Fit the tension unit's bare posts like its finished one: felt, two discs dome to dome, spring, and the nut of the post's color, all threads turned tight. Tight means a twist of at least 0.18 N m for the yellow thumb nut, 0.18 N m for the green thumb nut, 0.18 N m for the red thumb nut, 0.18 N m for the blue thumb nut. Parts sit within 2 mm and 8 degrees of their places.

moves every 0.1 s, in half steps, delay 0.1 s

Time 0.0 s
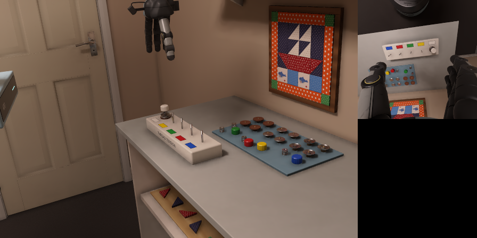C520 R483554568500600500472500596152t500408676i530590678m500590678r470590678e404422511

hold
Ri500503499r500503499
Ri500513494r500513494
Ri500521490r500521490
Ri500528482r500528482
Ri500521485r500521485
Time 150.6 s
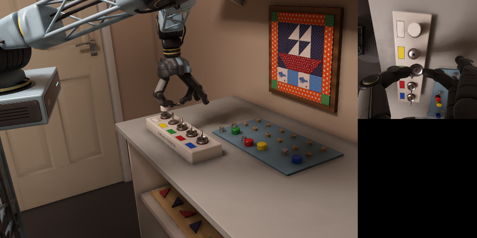C520 R488606576501600500588499547025t500473658i530600674m500521660r470601674e494498467

R483522511e508516512
R493516505e505512507
R498510501
hold
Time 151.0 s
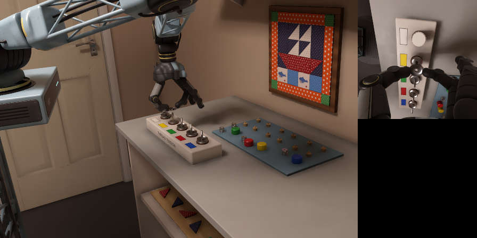C520 R485610577500600500588500548025t500473658i530600674m500521660r470601674e495501469

hold
R500500500
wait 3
R500502500
R498506501
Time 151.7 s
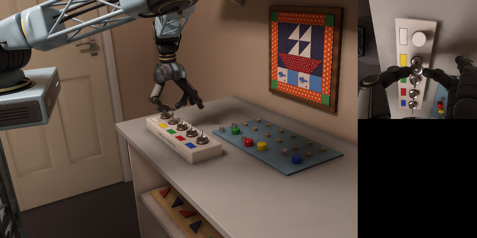C520 R485610577500600500588500548025t500473658i530600674m500521660r470601674e495501469

R498508501
R498508501
R500506500
hold
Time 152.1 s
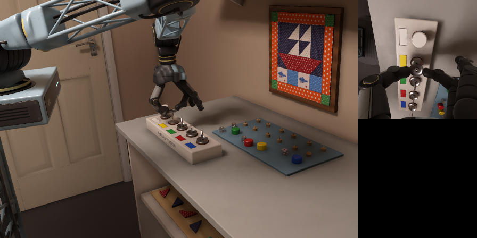C520 R485612577500600500588500548025t500473658i530600674m500521660r470601674e496501470

R500502500
hold
R500502500
R500502500
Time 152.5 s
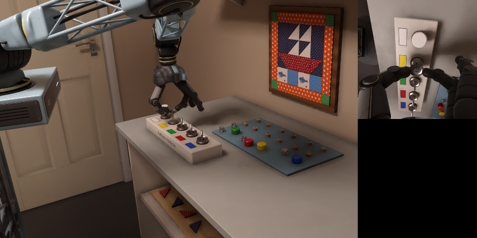C520 R485612577500600500588500548025t500473658i530600674m500521660r470601674e496502470

R500504500
hold
R500504500
R500508500
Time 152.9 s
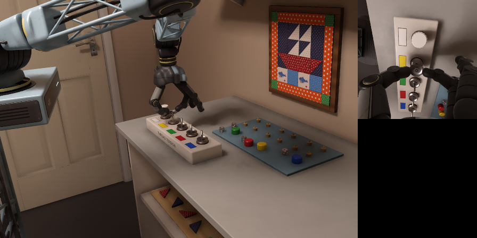C520 R485613577500600500588500548025t500473658i530600674m500521660r470601674e496502470

R500510500
R500510500
R500510500e503512503
R500510500e504516499
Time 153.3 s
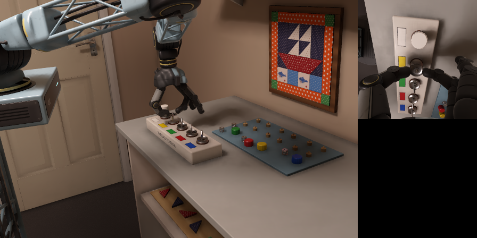C520 R485615577500600500588500548025t500473658i530600674m500521660r470601674e496504471

R500510500e503510501
R499510498
R498510501
R500510500
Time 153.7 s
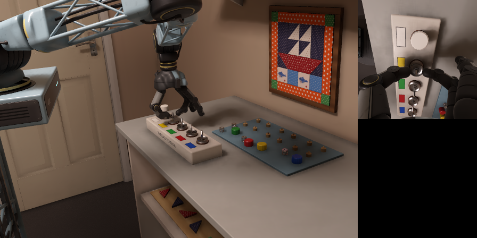C520 R485618577500600500588500548025t500473658i530600674m500521660r470601674e497505471

R500510500
R500510500
R500508500
hold
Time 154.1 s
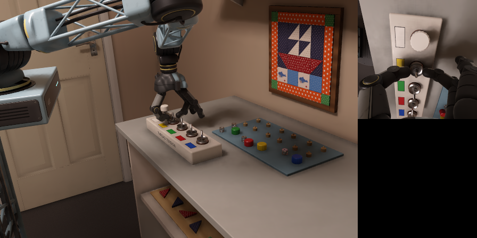C520 R485620577500600500588500548025t500473658i530600674m500521660r470601674e497506471

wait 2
Rt500502499m500498499
R500498500t500501500m500499500
Rt500499500m500501500
hold
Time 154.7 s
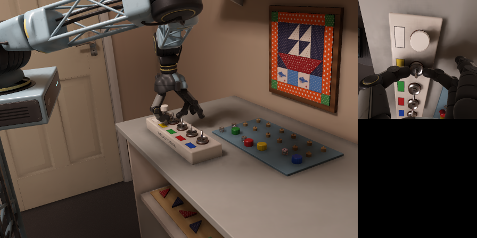C520 R485620577500600500588500548025t500473658i530600674m500521660r470601674e497506471

Rt500498500m500502500
R500498500t500498500m500502500
R500496500t500495500i500502499m500506500r500502499
R500490500t500492500i500513493m500509500r500512492
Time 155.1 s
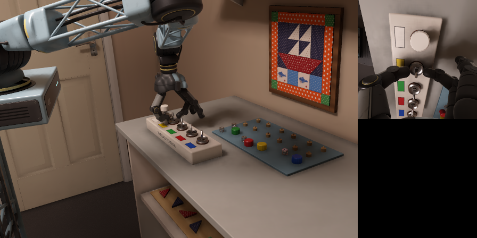C520 R485619577500600500588500548030t500470658i530600674m500524660r470601673e497506471

R500472500i500518489m500509500r500516490e495486493
R500450500t500496500i500517488r500516489e492474488
R499432498i500512491r500513490e487462488
R505426496i500508493e485458486
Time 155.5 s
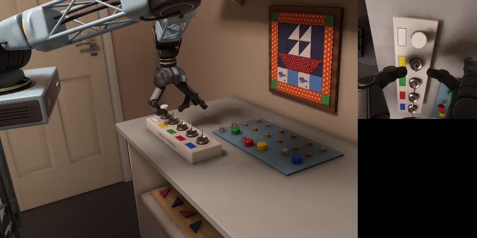C520 R485610577500600500588500548045t500464658i530619662m500533660r470618663e495501469

R525440487i500506495m500501500r500505496e484468474
R548460474r500505496e485482465
R562482465i500505496r500505496e488496460
R564494464r500504496e490504465
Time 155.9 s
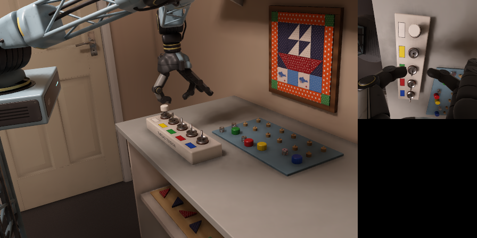C520 R494601573500600500588500548046t500464658i530622659m500533660r470622659e492496462

R555500470i500503497e492506473
R546500475r500503497e495506480
R532500482
R521500488
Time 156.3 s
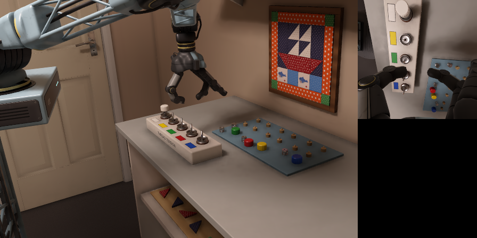C520 R504601567500600500588500548046t500464658i530625656m500533660r470622660e491497457

R509500495
hold
R500500500
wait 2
Rt500494507m500507506
Rt500477518m500524517
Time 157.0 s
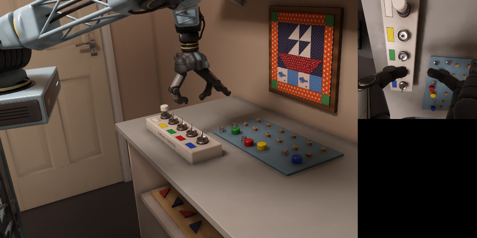C520 R505601566500600500588500548046t500464658i530625656m500533660r470622659e491497457

Rt500459520m500544519
Rt500452512m500548511
Rt500466504
Rt500481499m500516498
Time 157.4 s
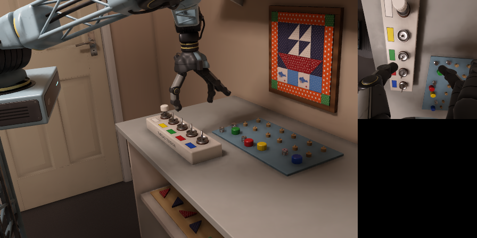C520 R505601566500600500588500548135t500422679i530625656m500581680r470622659e491497457

Rt500490498
hold
Rt500499499m500498500r500502498
R504500499t500504499m500494500
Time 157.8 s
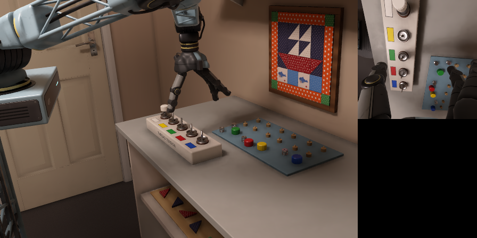C520 R505601566500600500588500548152t500408676i530625656m500590678r470622659e491497457

R507500495t500508499m500491500
R511500494t500510499m500490500
R514500493500502500500t500510500m500490500
R519502489t500510500m500490500
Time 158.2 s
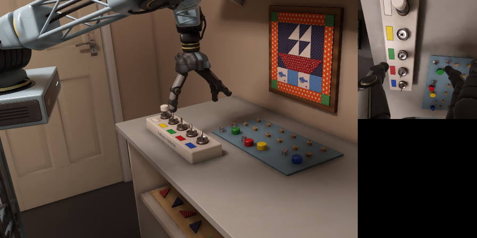C520 R507601566500600500588500548138t500417676i530625656m500579678r470621660e490497456

R523502487500502500500t500508500m500489500e499508490
R526500484500504500500t500506500m500489500e498510488
R532500482500506500500t500506500m500489500e497508486
R536502481500506500500t500507500m500489500
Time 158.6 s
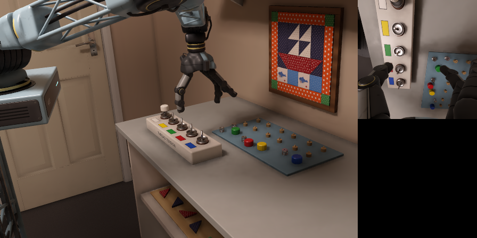C520 R512601563500600500589500545117t500426676i530625656m500566678r470621660e490499454

R538502480500506500500t500508500m500489500
R539502480499506498500t500508499m500489500
R541502477499508498500t500509500m500488500e497504491
R541502477500508500500t500509500m500488500e498510488
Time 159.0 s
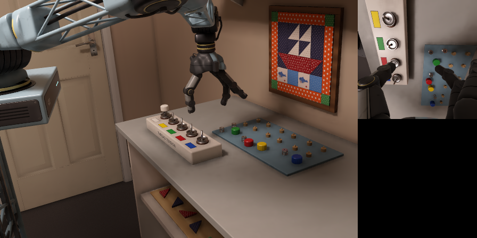C520 R520601558500600500591500541096t500434676i530625656m500553678r470621660e489499452

R541502477500508500500t500509500m500488500e498510488
R541502477499508498500t500509500m500488500e499508490
R541502477499508498500t500509500m500488500
R541502479500508500500t500509500m500488500
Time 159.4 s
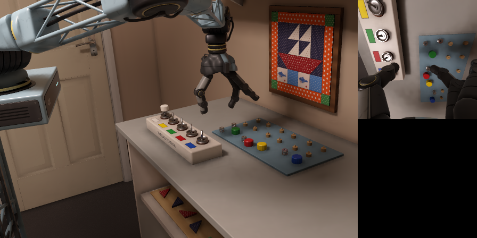C520 R527602554500600500593500536075t500442676i530625656m500541678r470621660e489501450

R539502480500506500500t500510500m500488500
R539504480500506500500t500511500m500494500
R539508478499506498500t500512500m500495500e500512494
R535512479499506498500t500512500
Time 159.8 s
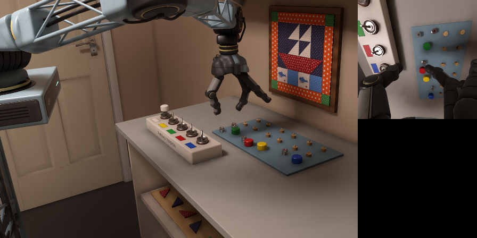C520 R537603549500600500595500531050t500454676i530625656m500528678r470621660e489503449

R530514483500504500500t500512500
R523516487500502500500t500512500
R517520489t500503499i500498502m500496499
R513522493499502498500t500502500i500500501m500500499
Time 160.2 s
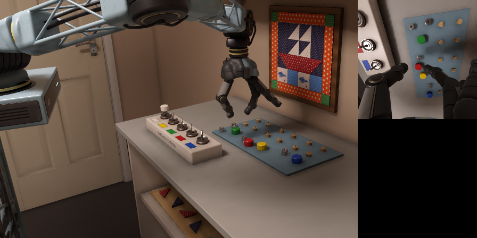C520 R543606545499600500596501529035t500467676i530625656m500526678r470621660e490505448

R508524497t500503500m500501500e504518499
R504524501t500504499i500499500m500499499
R500524500t500506498i500496503m500493498r500499500
R500518500t500502500i500501499m500501501r500503497
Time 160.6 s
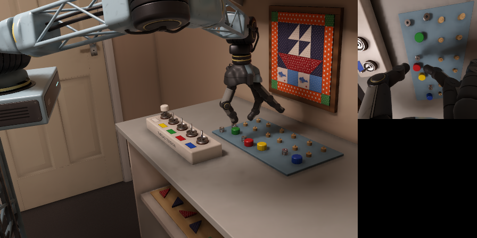C520 R545611545500600500596500528032t500470676i530622659m500525677r470621660e490509449

R500518500i500503497m500502501r500505496
R500516500t500500501i500506494
R500514500m500502500r500505496
R500510500i500503497r500502498
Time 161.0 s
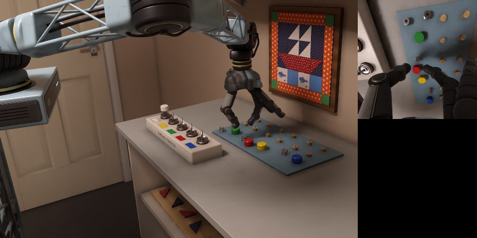C520 R545615545500600500596500528030t500471676i530620661m500525678r470624658e491510449

R500510500i500503497
R498510501i500503497
R498508501i500506494r500502498
R499506498i500507494r500503497
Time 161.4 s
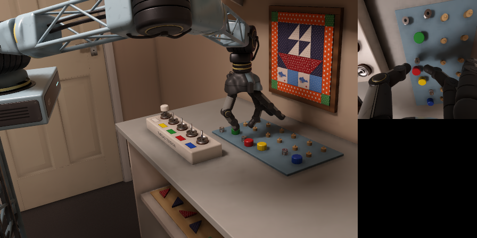C520 R545617545500600500596500528031t500472676i530618663m500526678r470622659e491511450

R499504498e501512496
R500504500i500503497e501512497
Ri500503497e499504498
R500502500
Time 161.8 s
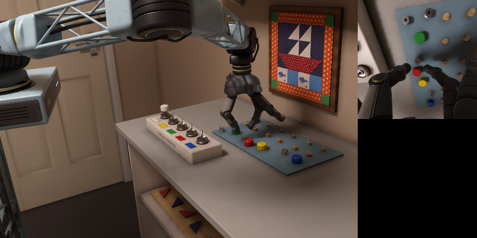C520 R545618545500600500596500528031t500472676i530622660m500526678r470622659e491512449

Ri500505496
hold
hold
hold
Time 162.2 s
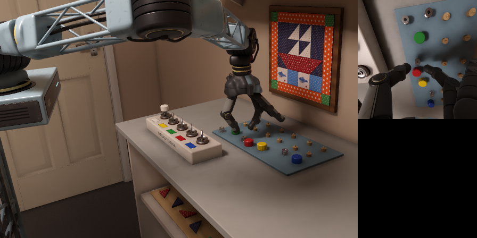C520 R544618545500600500596500528031t500472676i530624658m500526678r470622659e491512449

hold
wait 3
R501518502
R503532503
R503536503
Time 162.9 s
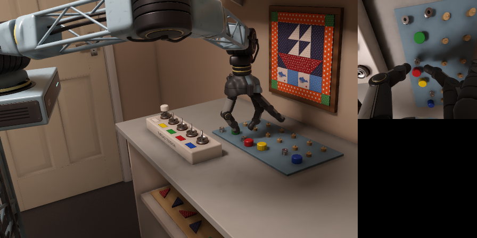C520 R545621545500600500596500528031t500472676i530625657m500526678r470622659e492514450

R500528500e505522502
R497520499
R500514500
R500508500
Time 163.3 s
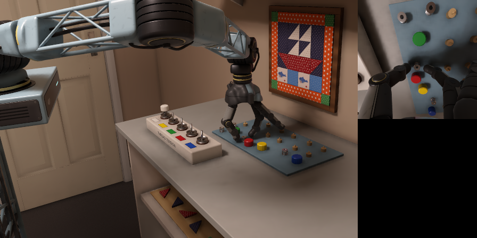C520 R545626545500600500596500528031t500472676i530625657m500526678r470622659e493517450

R500504500
R500502500
hold
hold
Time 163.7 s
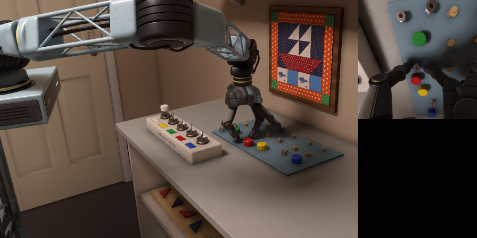C520 R545627545500600500596500528031t500472676i530625657m500526678r470622659e493517450

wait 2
Rt500504500m500497500r500502498
Rt500505500m500495500
Rt500505500
Rt500505500m500495500r500503497
Rt500505500m500495500
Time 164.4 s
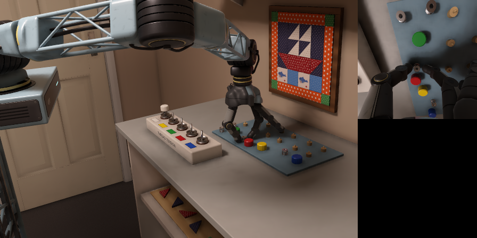C520 R545627545500600500596500528021t500477676i530625657m500521678r470621660e493517450

Rt500505500
Rt500505500m500495500
Rt500501500m500499500
Rt500503499i500498502m500495498r500503497
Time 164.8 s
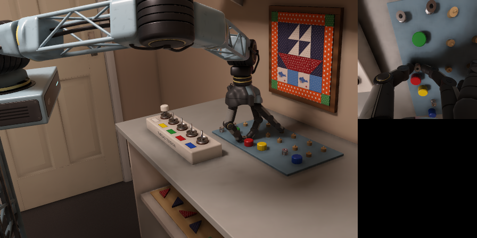C520 R545627545500600500596500528015t500480676i530625657m500518679r470621660e493517450

Rt500505497i500494505m500490496r500499501
Rt500507497i500493506m500488495r500495504
Ri500492506r500492506
R500488500t500507498i500492506r500492506
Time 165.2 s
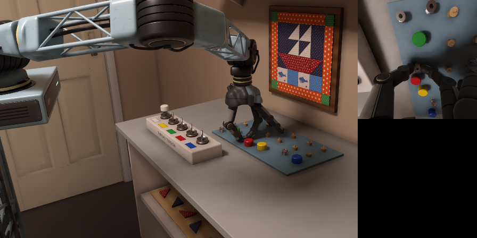C520 R545627545500600500596500528013t500481675i530619662m500517677r470616664e493517450

R500468500i500492506m500489496r500492506
R499438498i500492505r500492505e490466491
R497412499i500492505r500494504e488456490
R482406492501498502500i500492505r500498501e479446478
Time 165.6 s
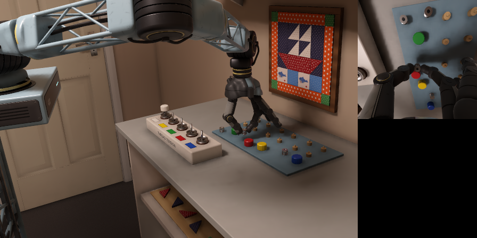C520 R545615545501600500596500528013t500481676i530608669m500517677r470606671e491511449

R455418480501494502500i500492505r500497502e469442462
R423444462500488500500i500492505e461452444
R397468450500480500500e451462428
R390488448499478503500e451472428
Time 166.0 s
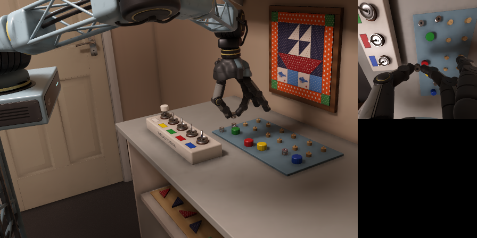C520 R530602538501600500593499536013t500481676i530600674m500517677r470604673e483500438

R398498454499480503500e455478440
R419504463499484503500e466490453
R439512471501490502500
R459516481501494502500
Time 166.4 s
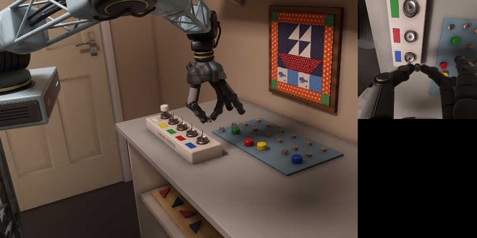C520 R513603530501600500588499547013t500481676i530599675m500517677r470603673e475497427

R477516489
R490514495
R497510499
R498506501
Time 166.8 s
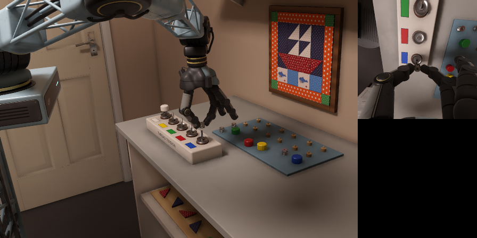C520 R509605528501600500588499548013t500481676i530599675m500517677r470603673e474497425

hold
hold
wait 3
R499502498
R499506498
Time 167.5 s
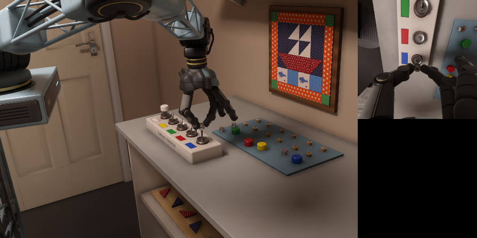C520 R509606529500600500588500548013t500481676i530599675m500517677r470603673e474497426

R499506498
R498506501
R498504501
R500504500
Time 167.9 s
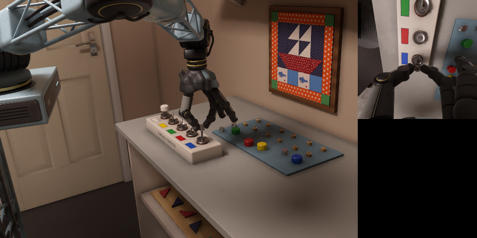C520 R509607528500600500588500548013t500481676i530599675m500517677r470603673e474498426

hold
R500502500
R498504501
Re502510499
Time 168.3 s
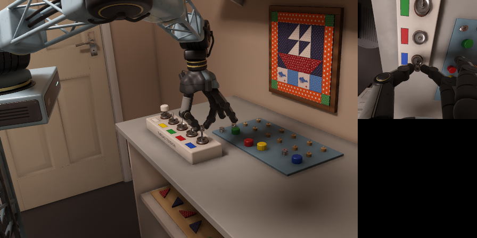C520 R509608528500600500588500548013t500481676i530599675m500517677r470603673e474498426

R500502500
R500502500
R500504500
R500508500
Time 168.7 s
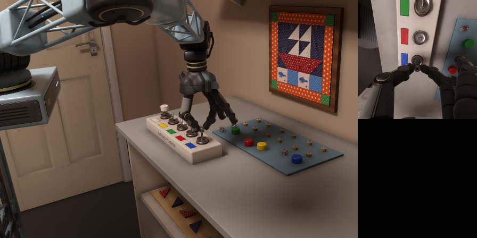C520 R509609528500600500588500548013t500481676i530599675m500517677r470603673e475499425

R502510499
R500510500
R500510500
R500510500
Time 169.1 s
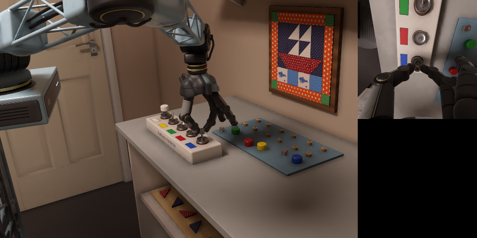C520 R509611528500600500588500548013t500481676i530599675m500517677r470603673e475500426

R500510500
R500510500
R500510500
R500510500
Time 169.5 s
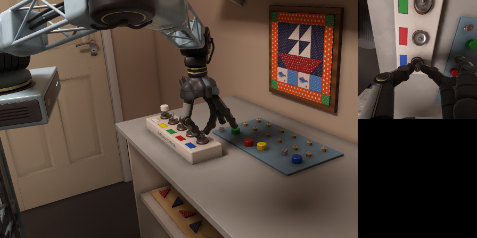C520 R509613528500600500588500548013t500481676i530599675m500517677r470603673e476501426

R500508500
hold
R500502500
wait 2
R500498500t500504499m500494499e499504498
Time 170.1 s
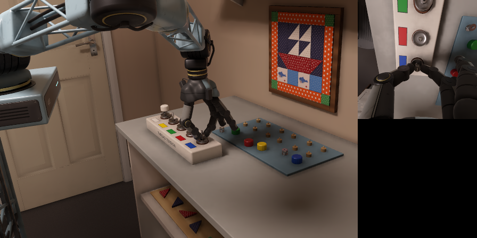C520 R509614528500600500588500548013t500481676i530599675m500517677r470603673e476502426

R500496500t500501500m500499500e499506498
Rt500499500m500501500
hold
Rt500499499m500501499
